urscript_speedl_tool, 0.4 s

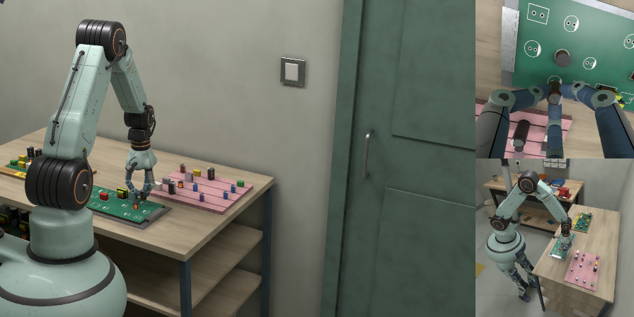R -295 859 1702, -1 100 -2, -71 1 70, 13, tips 0 -14 145, 13 7 146, -12 7 145. Base. Camera 918, 0 40 92, 100 -1 0

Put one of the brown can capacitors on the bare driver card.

speedl(in_tool([-0.001, 0.001, 0.019, 0.00, 0.00, 0.00]), a=5)
rq_move(228)
set_thumb([0.000, 0.000, 0.000])
set_index([0.000, 0.000, 0.000])
set_middle([0.000, 0.000, 0.000])
set_base([0.000, 0.000, 0.000])
